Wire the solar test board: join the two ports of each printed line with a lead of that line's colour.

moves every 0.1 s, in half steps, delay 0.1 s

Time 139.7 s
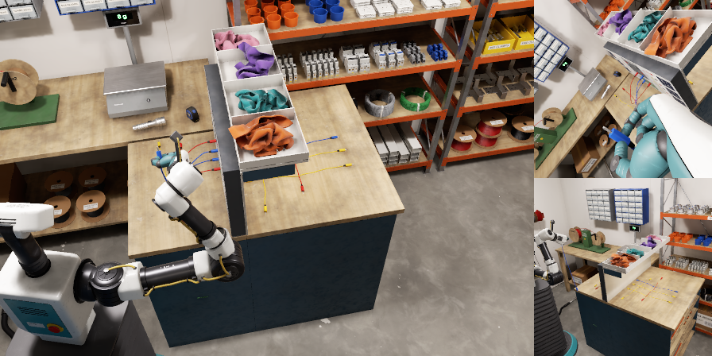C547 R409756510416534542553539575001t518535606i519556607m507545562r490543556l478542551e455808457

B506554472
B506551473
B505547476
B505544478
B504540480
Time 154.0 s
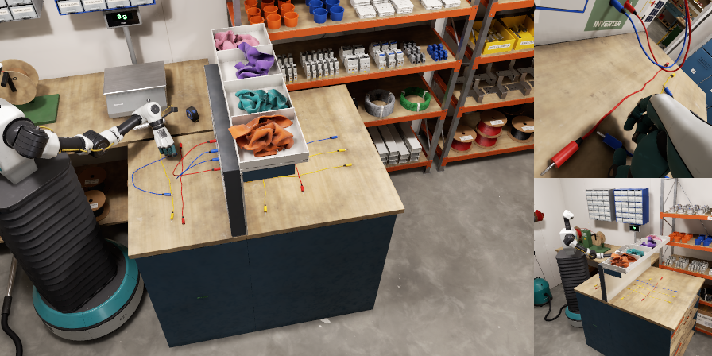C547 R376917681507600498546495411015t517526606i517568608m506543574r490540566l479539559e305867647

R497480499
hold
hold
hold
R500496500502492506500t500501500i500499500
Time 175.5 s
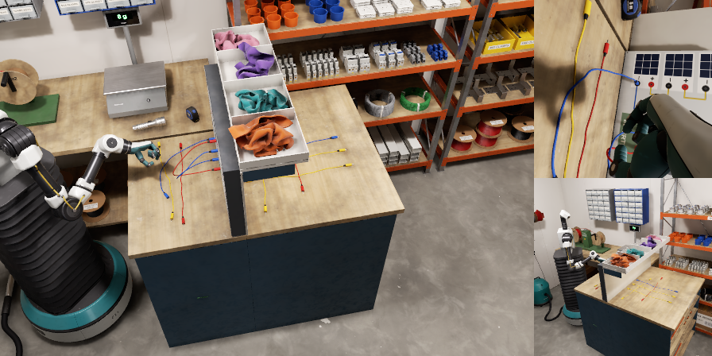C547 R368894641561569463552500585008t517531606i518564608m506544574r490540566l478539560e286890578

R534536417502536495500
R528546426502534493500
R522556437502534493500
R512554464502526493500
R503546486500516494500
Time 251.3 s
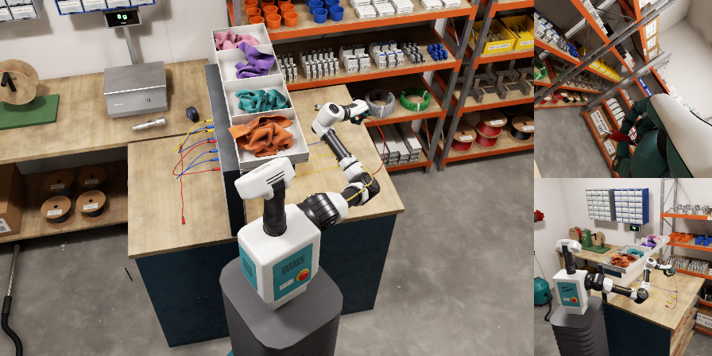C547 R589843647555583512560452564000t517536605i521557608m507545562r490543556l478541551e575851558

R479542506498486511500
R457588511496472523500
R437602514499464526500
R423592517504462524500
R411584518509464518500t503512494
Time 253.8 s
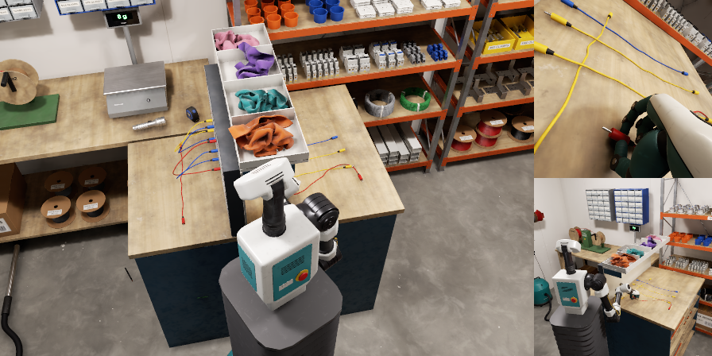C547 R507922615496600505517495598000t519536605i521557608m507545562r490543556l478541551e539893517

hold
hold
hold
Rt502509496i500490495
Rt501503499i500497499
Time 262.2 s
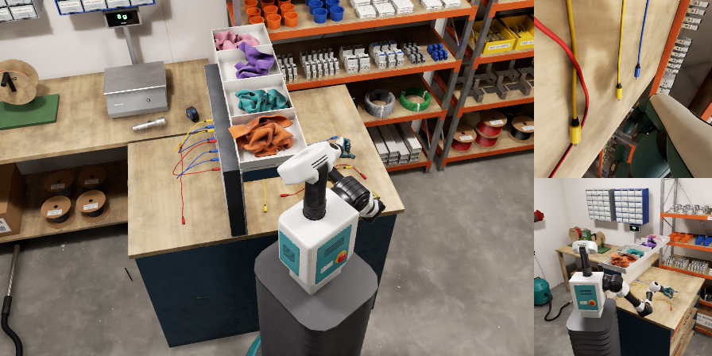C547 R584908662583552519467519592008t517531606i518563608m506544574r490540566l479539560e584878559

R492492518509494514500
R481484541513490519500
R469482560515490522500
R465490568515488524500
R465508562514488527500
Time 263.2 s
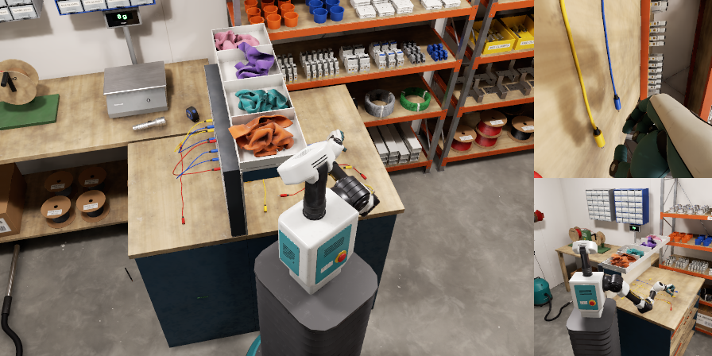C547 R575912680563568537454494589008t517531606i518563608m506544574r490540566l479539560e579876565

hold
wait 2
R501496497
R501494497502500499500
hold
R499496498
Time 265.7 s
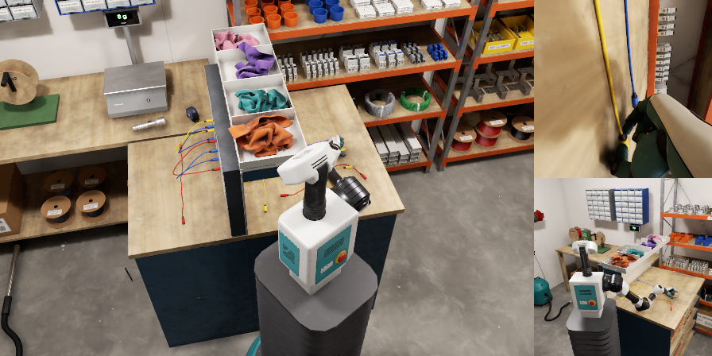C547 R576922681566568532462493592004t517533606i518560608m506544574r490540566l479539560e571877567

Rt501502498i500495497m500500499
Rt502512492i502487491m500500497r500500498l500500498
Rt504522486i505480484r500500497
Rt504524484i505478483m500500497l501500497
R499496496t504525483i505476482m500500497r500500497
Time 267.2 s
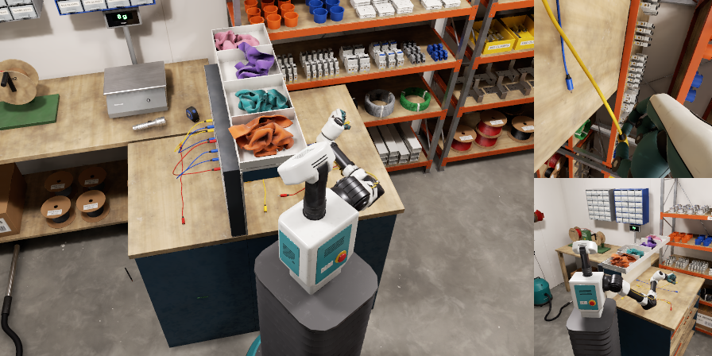C547 R578878683575552541449505586001t517535606i519558609m506544563r490541557l478541552e584869571

R506370494498484471500
R505366492497482469500r499502499
R503370486497482467500
R505366483497482467500
R505368479497480467500
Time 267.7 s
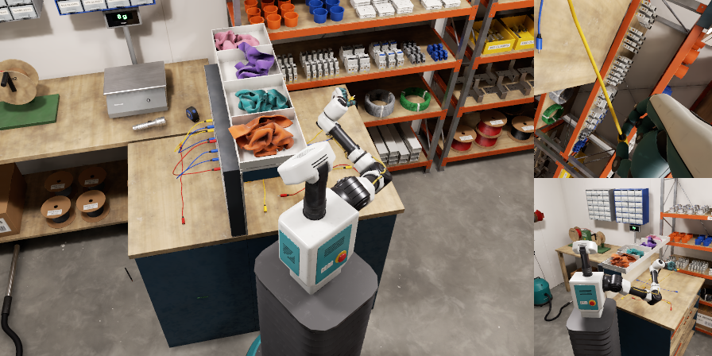C547 R580844682579531553440523576002t517535606i519558609m506545563r490543556l478542551e590858578

R504370475496480465500
R501378474498480465500
R499392475497482469500
R500410477497486474500
R501422478498488477500
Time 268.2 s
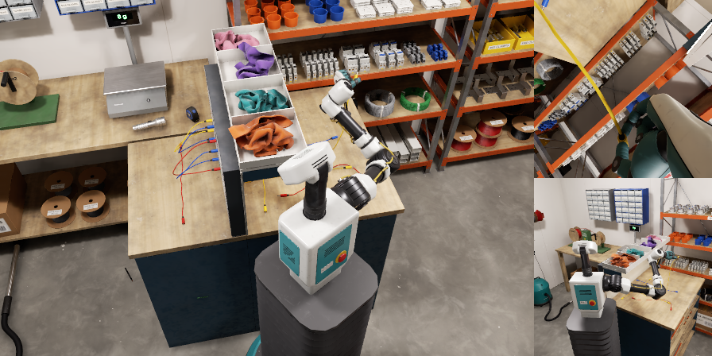C547 R581815677575512565437541566002t517535606i519558609m506545563r490543556l478542551e596845582

R499432479499488479500
R498436477499488479500
R497436475499488479500
R497430474498486477500
R497414463497482469500
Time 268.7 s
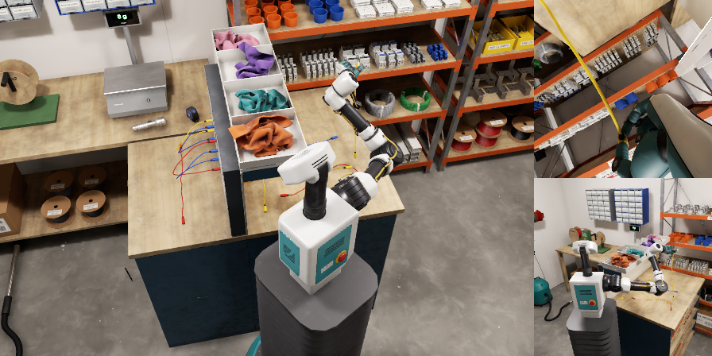C547 R581795671567497574440556557002t517535606i519558609m506545563r490543556l478542551e599837584

R496398453497478463500
R496390442497476456500t503513493i502486491
R493394439496474453500t503512494i502487492
R491410441496474453500
R492426450495474457500t502514492i502485490
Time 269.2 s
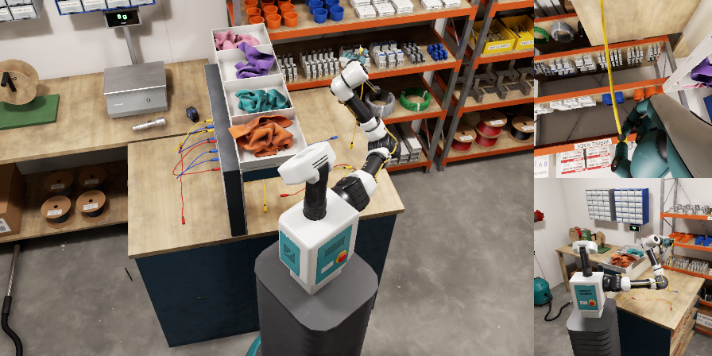C547 R580770658545478587454578543002t518534606i519558608m506545563r490543556l478542551e596829588

R498452465497482467500i503486490l500500499
R498474482498488477500t501512494i502488492
R497488492
hold
R494494500500500500500
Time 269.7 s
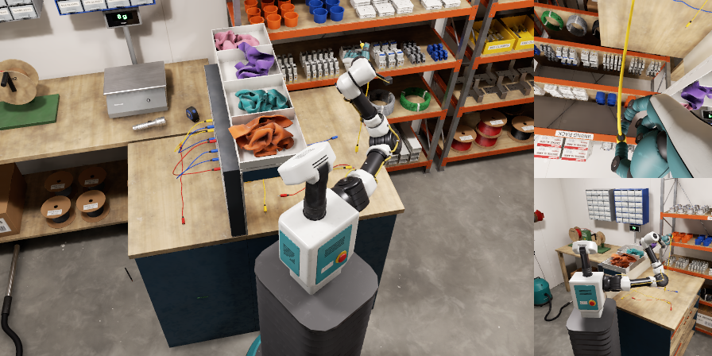C547 R579762652529472592467587537001t517535606i524557608m506545563r490543555l478542550e596823589

hold
hold
hold
hold
hold
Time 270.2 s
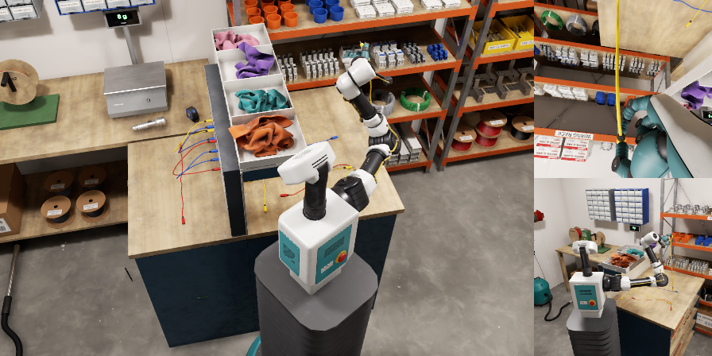C547 R579762652528472592467587537001t517535606i524557608m506545563r490543555l478542550e596823589

Rt503511494i497488491
R495494498
hold
Rt503512494i501488493
hold
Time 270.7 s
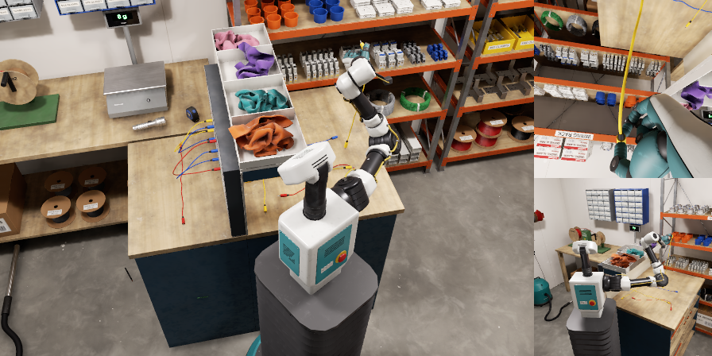C547 R579762652529472592467587537002t519534606i519557608m506545563r490543555l478542550e596823589

hold
hold
hold
hold
hold
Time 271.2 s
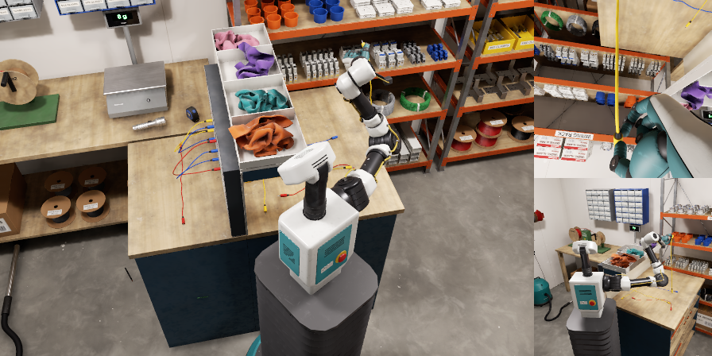C547 R579762652529472592467587537001t519535606i520557608m506545563r490543555l478542550e596823589

hold
hold
hold
hold
hold
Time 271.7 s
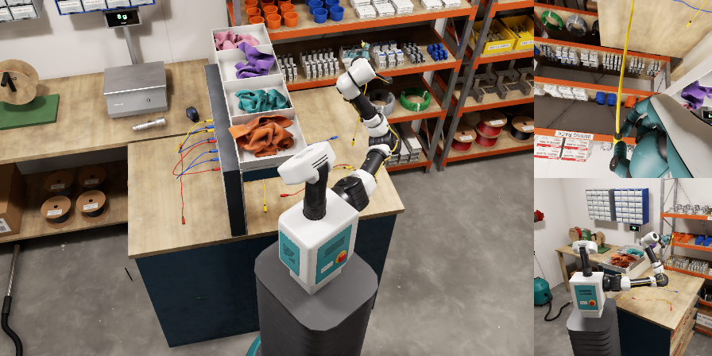C547 R579762652529472592467587537001t519535606i520557608m506545563r490543555l478542550e596823589

hold
hold
hold
hold
hold
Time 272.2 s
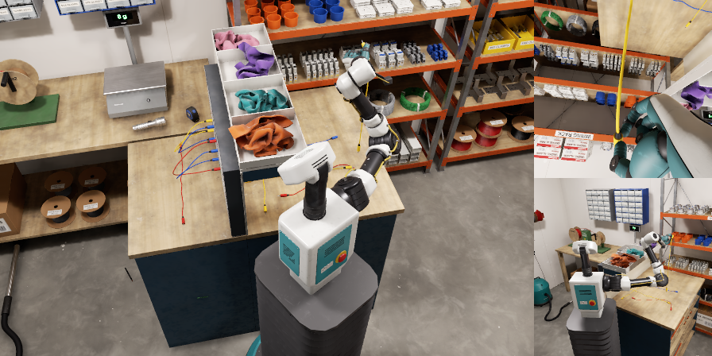C547 R579762652529472592467587537001t519535606i520557608m506545563r490543555l478542550e596823589

hold
hold
B500501499
B500505497
B500510494
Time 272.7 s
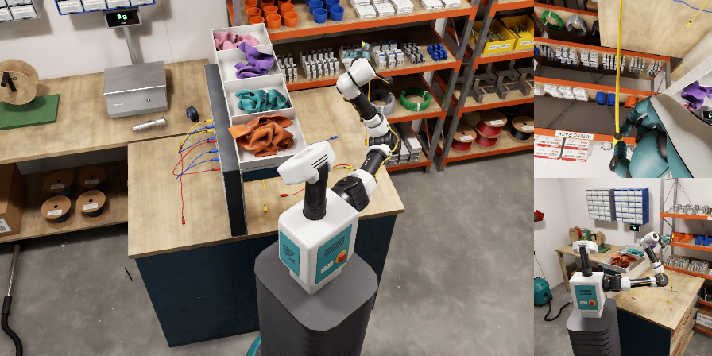C547 R579762652529472592467587537001t519535606i520557608m506545563r490543555l478542550e596823589

B501515491
B501520489
Rt500512493 B501525486
B501529483
B501533480
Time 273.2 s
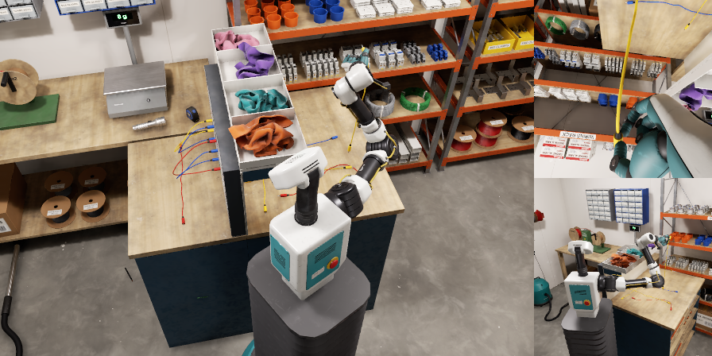C547 R577762644532472590469587538001t519535606i520557608m506545563r490543555l478542550e592824582

B502538477
B502542475
B502545473
B502550471
B503554468
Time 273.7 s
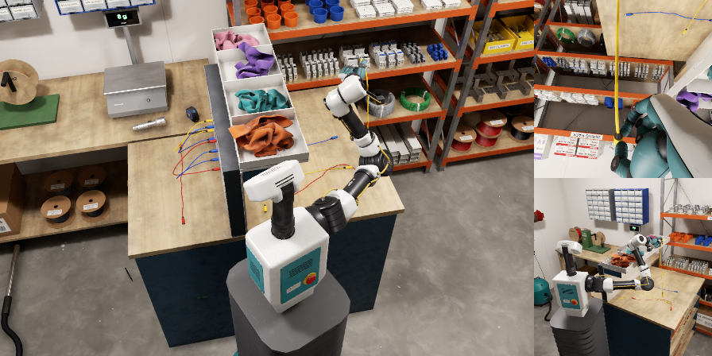C547 R574762628539472588472587540001t518535606i520557608m506545563r490543555l478542550e584824564

B503557466
B504560464
B504563463
B504565462
B504568460
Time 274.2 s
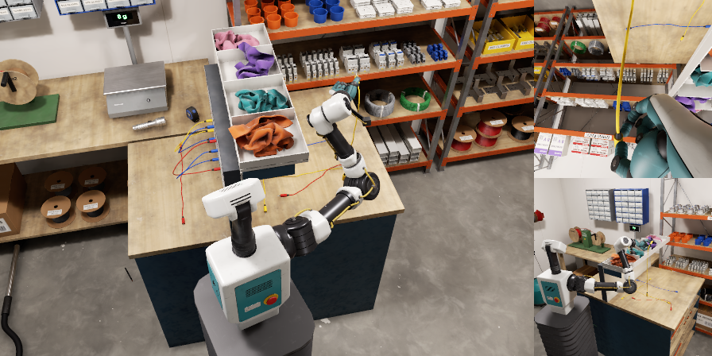C547 R566762603550472582477587544001t518535606i520557608m506545563r490543555l478542550e567823538

B504571458
B504572457
B505574456
B505576455
B505576455
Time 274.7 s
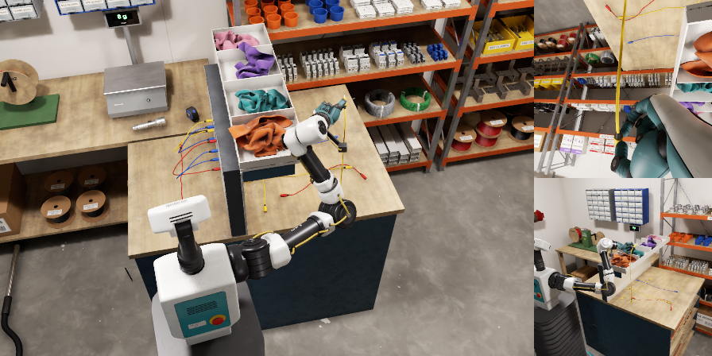C547 R551762572563472572485587547001t518535606i520557608m506545563r490543555l478542550e543823510

B505577455
B506578454
B505578453
B505577454
B505577454
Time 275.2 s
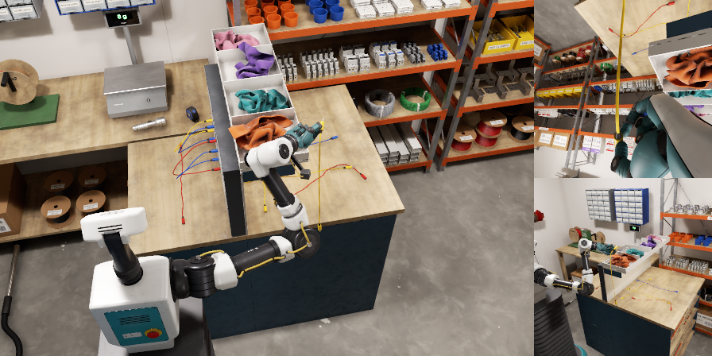C547 R532762547573472562492587549001t518535606i520557608m506545563r490543555l478542550e513823485

B505577454
B505576455
B505573457
B505572457
B504571458
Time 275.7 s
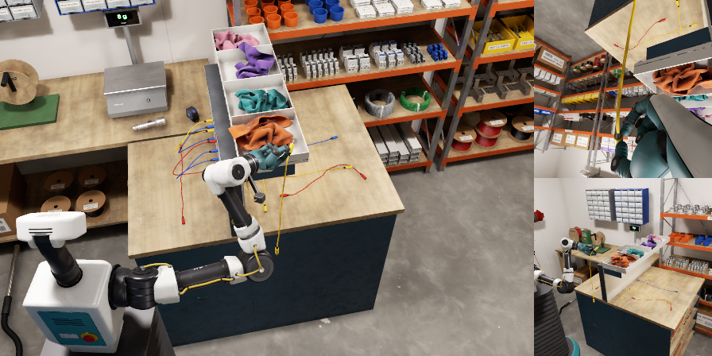C547 R505761521583472548501587549001t518535606i520557608m506545563r490543555l478542550e479823465

B504569459
B504565461
B504564462
B503561465
B503558466
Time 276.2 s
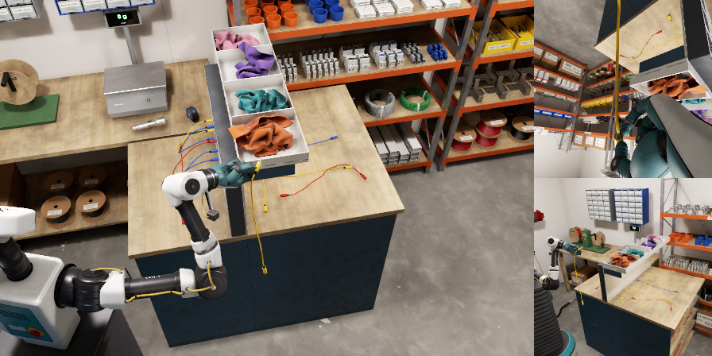C547 R481762504589472535508587549001t518535606i520557608m506545563r490543555l478542550e446823451

B503553468
B503550470
B502546473
B502542475
B502537478
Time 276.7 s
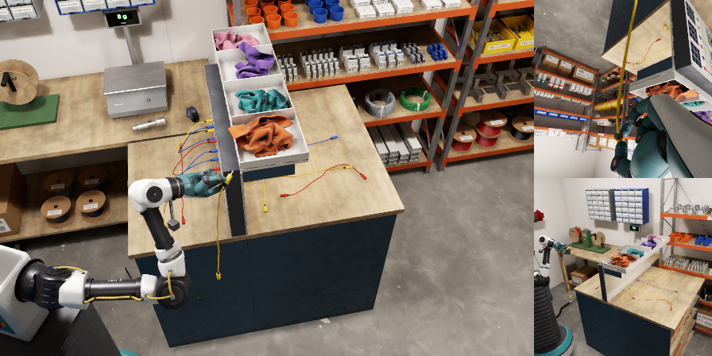C547 R461762493593472525513587547001t518535606i520557608m506545563r490543555l478542550e419823445

B502533480
B501530483
B501525485
B501520488
B500515491
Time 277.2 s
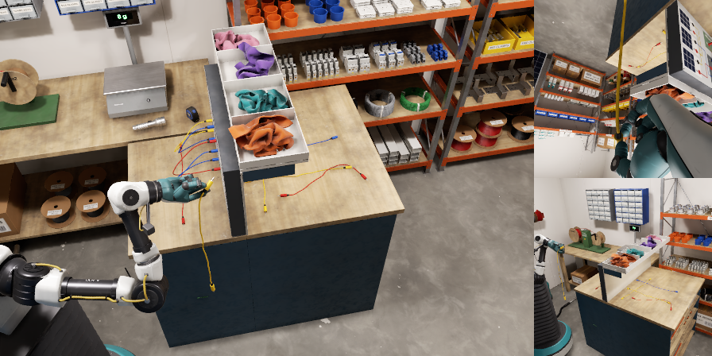C547 R448762488594472519517587546001t518535606i520557608m506545563r490543555l478542550e403823442

B500510494
B500505497
B501503499
B504505499
B508510497
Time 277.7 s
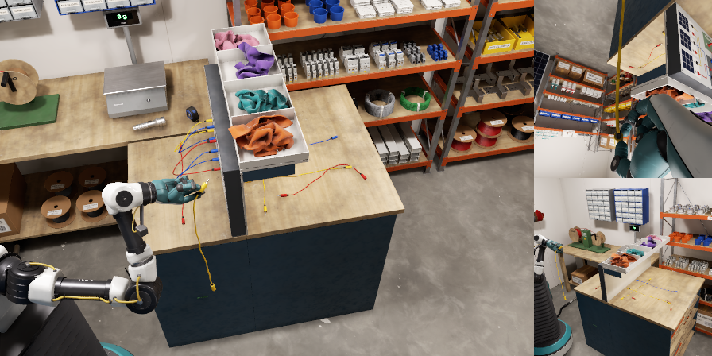C547 R446762487595472517517587546001t518535606i520557608m506545563r490543555l478542550e398823442

B513516495
B518522494
B522528493
B526532492
B529537490
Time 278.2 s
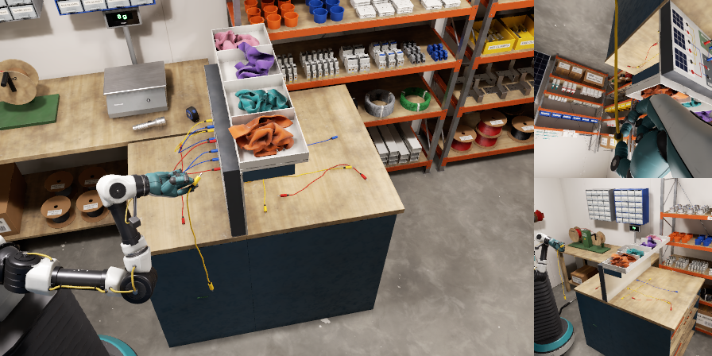C547 R440762494595472516518587546001t518535606i520557608m506545563r490543555l478542550e392824451

B533541488
B536544488
B539548487
B542551486
B544554485
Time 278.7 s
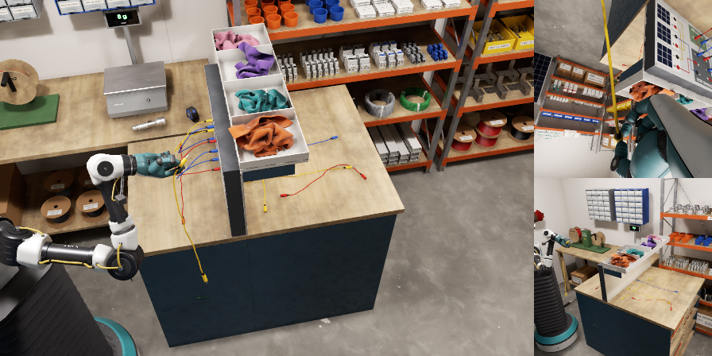C547 R428762514595472511520587545001t518535606i520557608m506545563r490543555l478542550e379823471

B546556485
B546557484
B548558484
B548558484
B547557484
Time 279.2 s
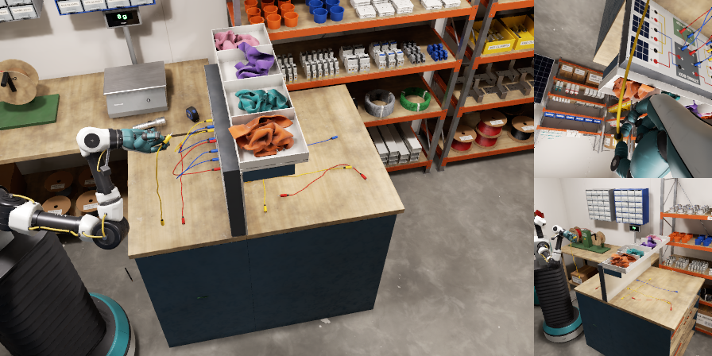C547 R413762540596472506523587544001t518535606i520557608m506545563r490543555l478542550e362823499

B546557484
B546556485
B543553486
B542551486
B539549486
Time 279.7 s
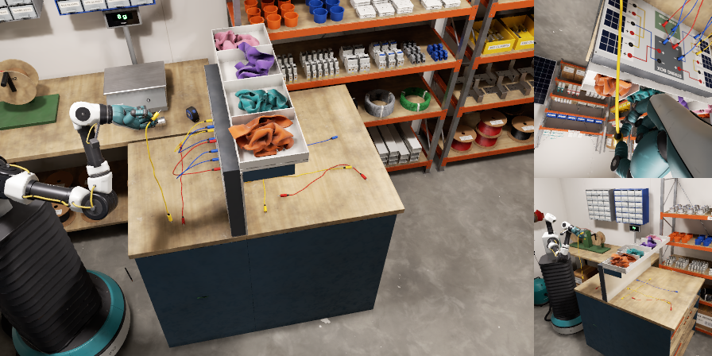C547 R401762567596472501525587542001t518535606i520557608m506545563r490543555l478542550e348823528

B537545487
B533541489
B531538490
B526533491
B522527492
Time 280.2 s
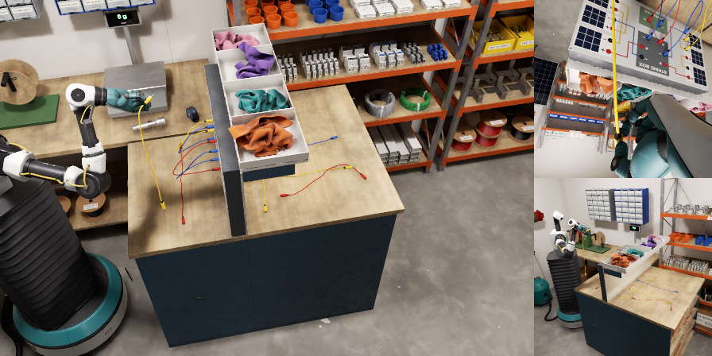C547 R393762587596472496527587541001t518535606i520557608m506545563r490543555l478542550e337823551

B518522494
B514517496
B509512497
B505506498
hold
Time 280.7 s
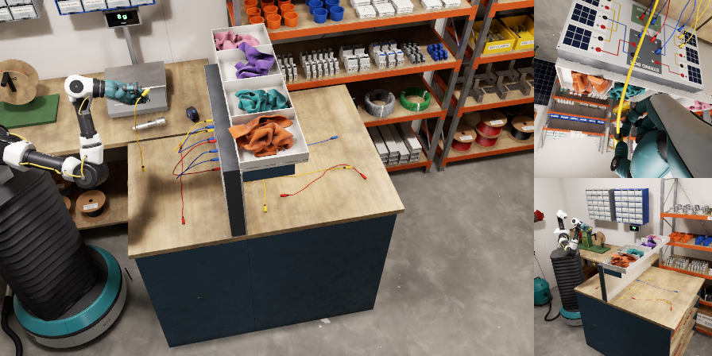C547 R390762596596472495528587541001t518535606i520557608m506545563r490543555l478542550e332823562

hold
hold
hold
hold
hold
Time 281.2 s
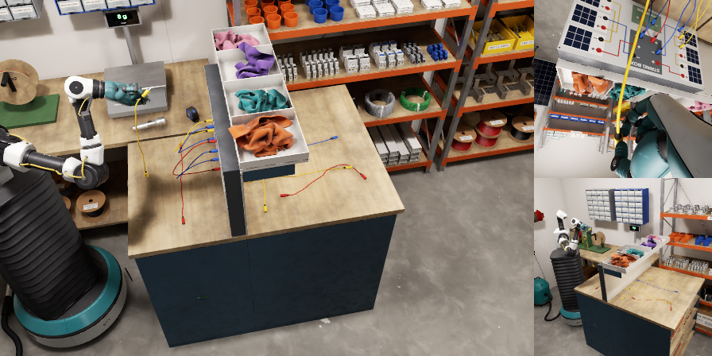C547 R390762595596472495528587541001t518535606i520557608m506545563r490543555l478542550e332823563

hold
hold
hold
hold
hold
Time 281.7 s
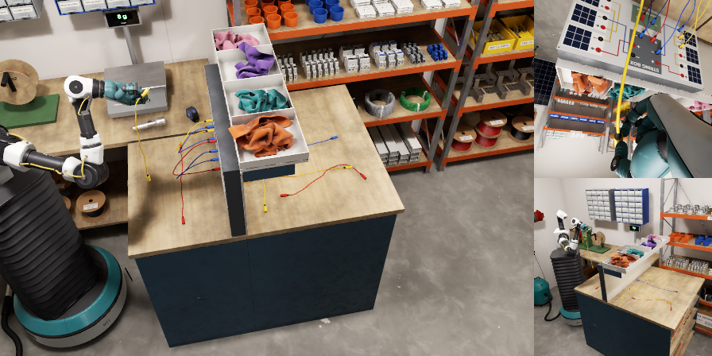C547 R389762595596472495528587541001t518535606i520557608m506545563r490543555l478542550e332823563

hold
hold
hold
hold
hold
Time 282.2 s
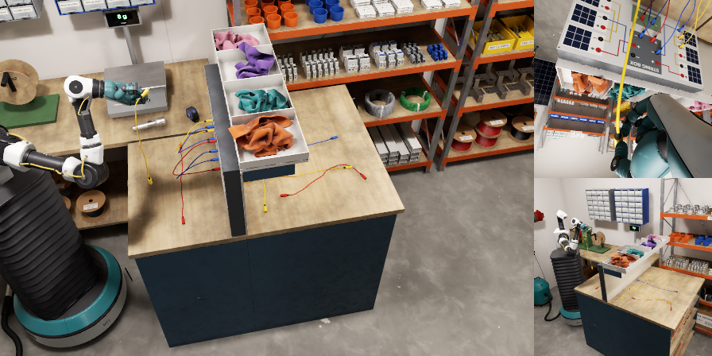C547 R389762595596472495528587541001t518535606i520557608m506545563r490543555l478542550e332823563

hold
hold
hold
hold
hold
